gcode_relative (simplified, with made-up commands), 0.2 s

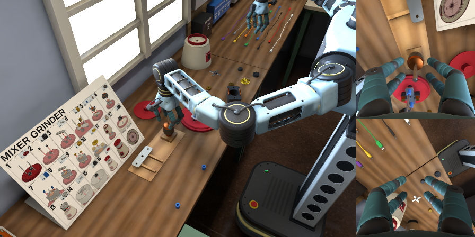R 430 -354 201, 0 0 -100, -83 56 0, 36, tips 19 -26 131, 19 26 131, -19 26 131, -19 -26 131. L 532 324 100, 0 0 -100, 97 -26 -1, 44, tips 18 30 131, 19 -30 131, -19 -30 131, -19 30 131. Base. Camera 148 926 815, 35 -62 -70, -87 -49 0

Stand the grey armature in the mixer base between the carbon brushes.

T1 G91 G1 X0.0 Y0.0 Z0.0 A0.0 B0.0 C0.0 S35.8
T2 G91 G1 X-0.2 Y-0.1 Z-18.8
